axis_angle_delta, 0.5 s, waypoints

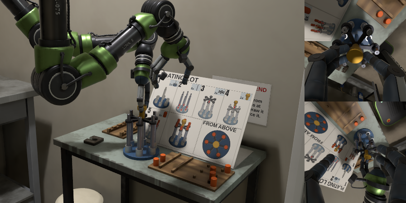R 444 -303 1139, 15 22 -96, -85 53 -1, 85, tips 0 -51 146, 12 51 147, -12 51 146. L 471 -168 1022, 3 2 -100, -87 -50 -4, 27, tips 0 24 144, 12 -20 146, -12 -20 146. Camera -467 -916 1389, 77 58 -28, 61 -80 3

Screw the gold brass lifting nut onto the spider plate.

right position: -0.1 0.1 0.1; rotation: -0.97 -0.09 0.21 0.1; gripper: 8.5; thumb: 0.0 -0.1 0.0; index: 0.0 0.1 0.0; middle: 0.0 0.0 0.0
left position: 0.0 0.0 0.1; rotation: 0.00 0.00 1.00 70.7; gripper: 3.0; thumb: 0.0 0.1 0.0; index: 0.0 0.0 0.0; middle: 0.0 -0.1 0.0
